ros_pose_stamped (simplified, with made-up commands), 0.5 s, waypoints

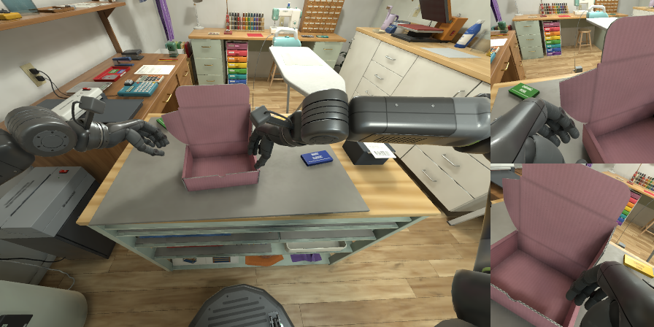R 464 -98 142, -2 30 -95, 100 8 1, 38, tips 15 20 124, 21 73 126, 4 74 125, -13 74 121, -27 76 109. L 546 164 137, -1 -59 -81, -100 6 -3, 29, tips 16 -27 123, 21 -69 124, 4 -72 125, -13 -74 121, -27 -77 109. Base. Head -9 39. Camera 156 -14 467, 66 -12 -74, -16 -99 2
right_pose: {position: {x: 0.4642, y: -0.0984, z: 0.1416}, orientation: {x: -0.670, y: -0.726, z: -0.106, w: 0.110}}
right_gripper: {position: 0.0382}
right_thumb: {thumb_x: 0.0151, thumb_y: 0.0202, thumb_z: 0.1244}
right_index: {index_x: 0.0207, index_y: 0.0730, index_z: 0.1257}
right_middle: {middle_x: 0.0040, middle_y: 0.0738, middle_z: 0.1254}
right_ring: {ring_x: -0.0127, ring_y: 0.0743, ring_z: 0.1214}
right_little: {little_x: -0.0271, little_y: 0.0763, little_z: 0.1090}
left_pose: {position: {x: 0.5460, y: 0.1642, z: 0.1366}, orientation: {x: 0.646, y: -0.697, z: 0.224, w: 0.215}}
left_gripper: {position: 0.0289}
left_thumb: {thumb_x: 0.0160, thumb_y: -0.0265, thumb_z: 0.1229}
left_index: {index_x: 0.0211, index_y: -0.0692, index_z: 0.1244}
left_middle: {middle_x: 0.0041, middle_y: -0.0717, middle_z: 0.1246}
left_ring: {ring_x: -0.0125, ring_y: -0.0737, ring_z: 0.1215}
left_little: {little_x: -0.0271, little_y: -0.0765, little_z: 0.1093}
base: {forward: 0.0000, left: 0.0000, turn_left: 0.000}
head: {pan: -0.159, tilt: 0.678}

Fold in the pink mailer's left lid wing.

right_pose: {position: {x: 0.5070, y: -0.0059, z: 0.1286}, orientation: {x: -0.671, y: -0.740, z: -0.035, w: 0.036}}
right_gripper: {position: 0.0596}
right_thumb: {thumb_x: 0.0151, thumb_y: 0.0092, thumb_z: 0.1244}
right_index: {index_x: 0.0207, index_y: 0.0831, index_z: 0.1257}
right_middle: {middle_x: 0.0040, middle_y: 0.0832, middle_z: 0.1254}
right_ring: {ring_x: -0.0128, ring_y: 0.0848, ring_z: 0.1214}
right_little: {little_x: -0.0271, little_y: 0.0863, little_z: 0.1090}
left_pose: {position: {x: 0.5849, y: 0.2125, z: 0.1353}, orientation: {x: 0.603, y: -0.625, z: 0.360, w: 0.340}}
left_gripper: {position: 0.0374}
left_thumb: {thumb_x: 0.0154, thumb_y: -0.0213, thumb_z: 0.1243}
left_index: {index_x: 0.0211, index_y: -0.0734, index_z: 0.1251}
left_middle: {middle_x: 0.0041, middle_y: -0.0729, middle_z: 0.1251}
left_ring: {ring_x: -0.0126, ring_y: -0.0736, ring_z: 0.1214}
left_little: {little_x: -0.0271, little_y: -0.0763, little_z: 0.1094}
base: {forward: 0.0000, left: 0.0002, turn_left: 0.000}
